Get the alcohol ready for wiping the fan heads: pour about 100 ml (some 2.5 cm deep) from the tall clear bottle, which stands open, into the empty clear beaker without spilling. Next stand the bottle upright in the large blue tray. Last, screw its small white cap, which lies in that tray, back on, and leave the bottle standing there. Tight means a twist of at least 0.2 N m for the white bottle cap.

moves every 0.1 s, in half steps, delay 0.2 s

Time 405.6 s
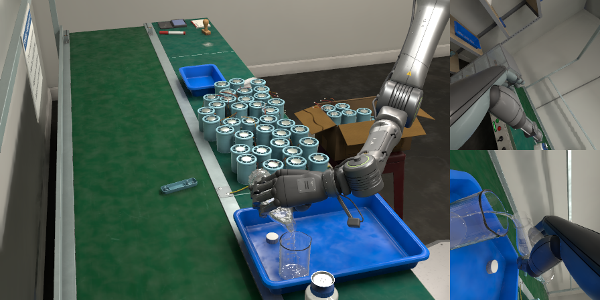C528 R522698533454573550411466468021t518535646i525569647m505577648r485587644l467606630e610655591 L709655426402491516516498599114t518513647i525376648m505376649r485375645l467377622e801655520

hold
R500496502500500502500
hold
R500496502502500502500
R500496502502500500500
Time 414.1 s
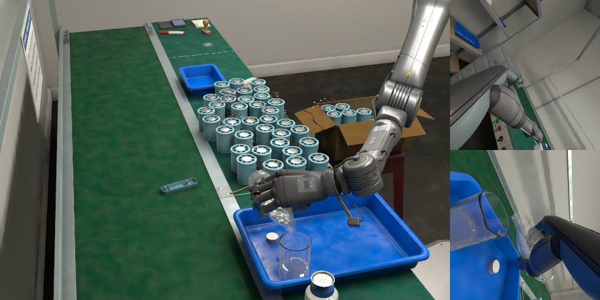C528 R522698532454574550411466469021t518535646i525569647m505577648r485587644l467606630e610655591 L709655426402491516516498599114t518513647i525376648m505376649r485375645l467377622e801655520

R500494502504500502500
R500494502504500502500
hold
R500494502502500500500
R500494502502500500500
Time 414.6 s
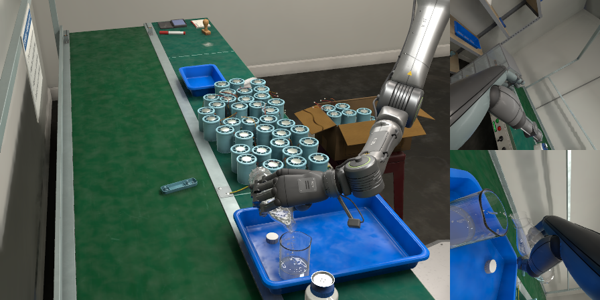C528 R522697533453571552412466467020t518535646i525569647m505577648r485587644l467606630e611655590 L709655426402491516516498599114t518513647i525376648m505376649r485375645l467377622e801655520

hold
hold
hold
R500498502502500500500
hold
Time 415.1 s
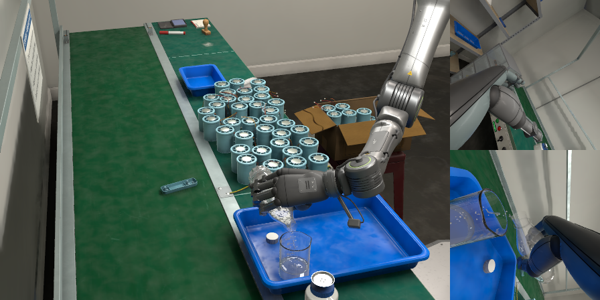C528 R522697533453571553412466467020t518535646i525569647m505577648r485587644l467606630e611655590 L709655426402491516516498599114t518513647i525376648m505376649r485375645l467377622e801655520

R500496502
hold
R500496502500498502500
hold
hold
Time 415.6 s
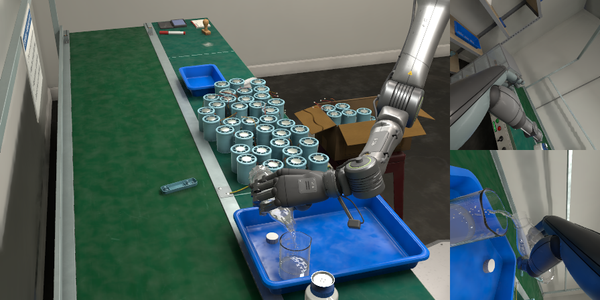C528 R522696532453570554412466467020t518535646i525570647m505577648r485587644l467606630e611654589 L709655426402491516516498599114t518513647i525376648m505376649r485375645l467377622e801655520

R500500504496500498500
R500504504492500497500
R500510504488500495500
R500514502484500495500
R500516502481500493500
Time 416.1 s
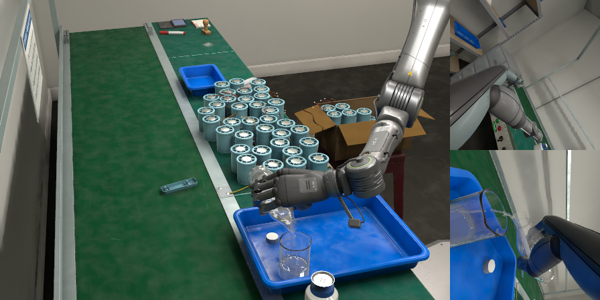C528 R522697532453571552412466467020t518535646i525570647m505577648r485587644l467606630e611655591 L709655426402491516516498599114t518513647i525376648m505376649r485375645l467377622e801655520

R500514502479502494500
R500510502483500493500
R500506502486500495500
R500502502
hold
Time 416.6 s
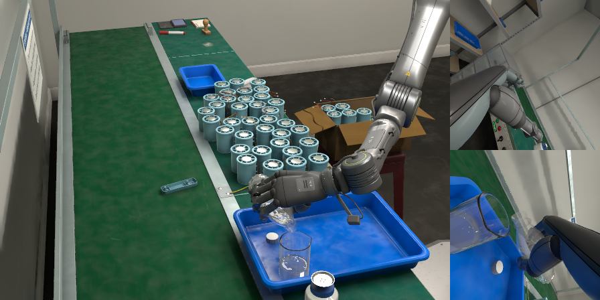C528 R523701532456579542410466471020t518535646i525570647m505577648r485587644l467606630e610657594 L709655426402491516516498599114t518513647i525376648m505376649r485375645l467377622e801655520

hold
hold
hold
hold
hold
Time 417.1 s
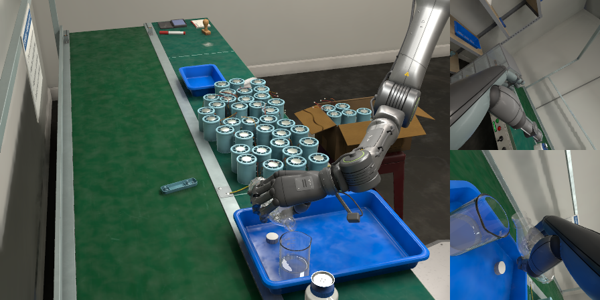C528 R523701532457581540410466472020t518535646i525569647m505577648r485587644l467606630e610657595 L709655426402491516516498599114t518513647i525376648m505376649r485375645l467377622e801655520

hold
hold
hold
hold
hold
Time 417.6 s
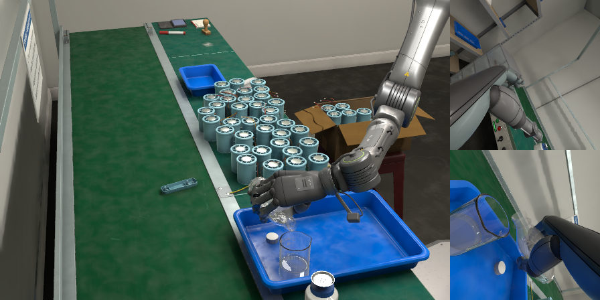C528 R523701532457581540410466472020t518535646i525569647m505577648r485587644l467606630e610657595 L709655426402491516516498599114t518513647i525376648m505376649r485375645l467377622e801655520

hold
hold
hold
hold
hold
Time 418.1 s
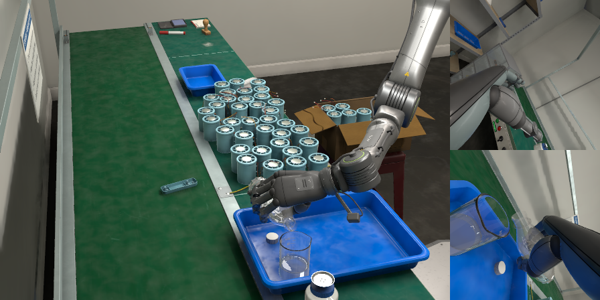C528 R523701532457581540410466472020t518535646i525569647m505577648r485587644l467606630e610657595 L709655426402491516516498599114t518513647i525376648m505376649r485375645l467377622e801655520

hold
hold
hold
hold
hold
